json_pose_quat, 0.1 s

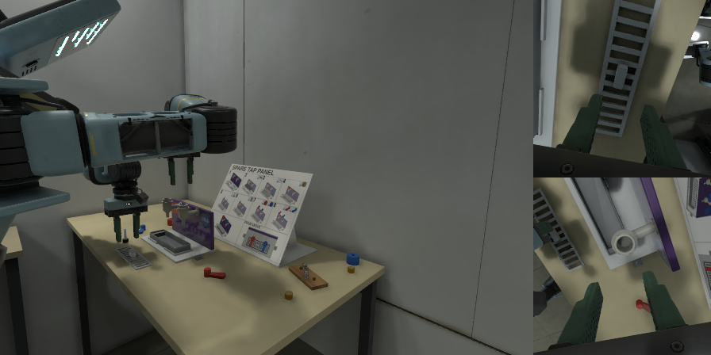R 529 -83 239, 1 0 -100, 91 -42 1, 42. L 416 39 68, -1 2 -100, -97 25 1, 40. Base. Camera -74 -770 376, 84 52 -14, 53 -85 1
{"right": {"position": [0.529, -0.083, 0.239], "rotation": [0.004, 0.843, 0.538, 0.004], "gripper": 0.042}, "left": {"position": [0.416, 0.039, 0.068], "rotation": [0.003, -0.614, 0.789, 0.008], "gripper": 0.040}, "base": [0.000, 0.000, 0.000]}

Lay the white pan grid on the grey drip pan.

{"right": {"position": [0.522, -0.139, 0.256], "rotation": [0.005, 0.882, 0.472, 0.002]}, "left": {"position": [0.415, 0.033, 0.065], "rotation": [0.003, -0.614, 0.789, 0.006]}}
